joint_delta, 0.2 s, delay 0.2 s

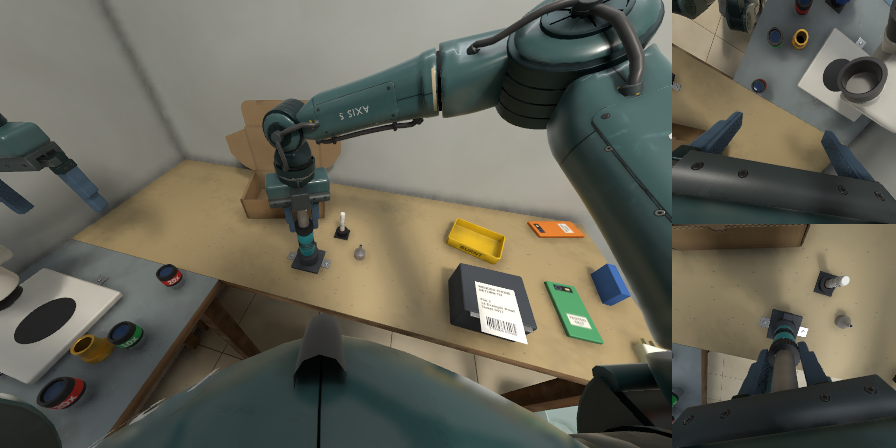R joints 113 1 -116 81 -62 70 61, 451 49 134, 0 0 -100, 17 -99 0, 39. L joints -21 116 25 98 114 -88 18, 409 431 242, 0 0 -100, 0 100 0, 110. Torso joints 310. Base. Head -3 46. Camera 111 -4 479, 70 -3 -72, -5 -100 0

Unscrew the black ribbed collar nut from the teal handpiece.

R463523551513444532044462 L502499500502499500501500 B500500500
